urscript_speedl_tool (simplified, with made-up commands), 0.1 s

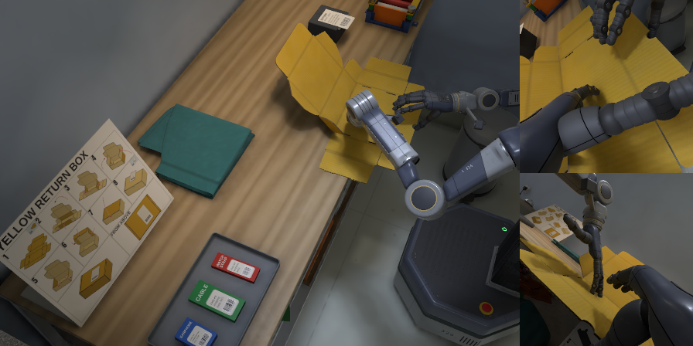R 453 1186 1120, -72 69 -3, -69 -72 -4, 96, tips 15 -12 123, 21 106 124, 4 107 126, -13 107 121, -28 105 102. L 293 1197 1038, -6 98 -17, -27 -18 -95, 96, tips 122 -1 31, 28 -132 107, 5 -152 103, -17 -135 106, -33 -114 95. Base. Camera 2008, -1 79 61, 100 1 0

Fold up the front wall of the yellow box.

right: speedl(in_tool([-0.058, 0.025, 0.027, -0.40, -0.12, 0.14]), a=5)
right: rq_move(0)
right: set_thumb([0.000, 0.000, 0.000])
right: set_index([0.000, 0.000, 0.000])
right: set_middle([0.000, 0.000, 0.000])
right: set_ring([0.000, 0.000, 0.000])
right: set_little([0.000, 0.000, 0.000])
left: speedl(in_tool([0.000, 0.000, 0.000, 0.00, 0.00, 0.00]), a=5)
left: rq_move(0)
left: set_thumb([0.000, 0.000, 0.000])
left: set_index([0.000, 0.000, 0.000])
left: set_middle([-0.011, -0.013, -0.015])
left: set_ring([0.000, 0.000, 0.000])
left: set_little([0.000, 0.000, 0.000])
set_base([0.000, 0.000, 0.00])
